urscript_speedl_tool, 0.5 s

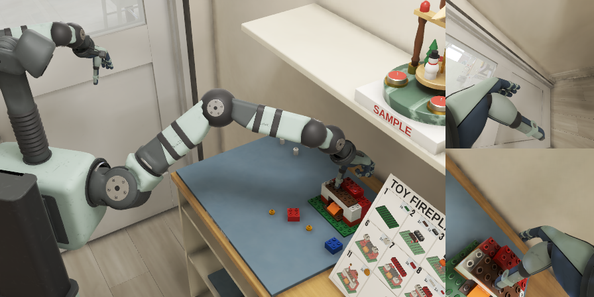R 295 957 1102, 0 100 1, 88 -1 47, 81, tips 12 -11 103, 20 89 104, 5 89 105, -8 34 55. L -418 829 1498, 0 100 0, -28 0 -96, 81, tips 13 10 103, 18 -89 104, 3 -89 105, -11 -90 102. Base. Camera 1063, -3 61 80, 100 5 0

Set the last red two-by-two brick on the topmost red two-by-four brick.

speedl(in_tool([0.005, -0.023, -0.054, 0.00, 0.00, 0.07]), a=5) # right
rq_move(48) # right
set_thumb([0.000, 0.028, 0.003]) # right
set_index([0.001, -0.018, 0.003]) # right
set_middle([0.000, -0.021, 0.000]) # right
set_ring([0.000, 0.000, 0.000]) # right
speedl(in_tool([0.000, 0.000, 0.000, 0.00, 0.00, 0.00]), a=5) # left
rq_move(0) # left
set_thumb([0.000, 0.000, 0.000]) # left
set_index([0.000, 0.000, 0.000]) # left
set_middle([0.000, 0.000, 0.000]) # left
set_ring([0.000, 0.000, 0.000]) # left
set_base([0.000, 0.000, 0.000])
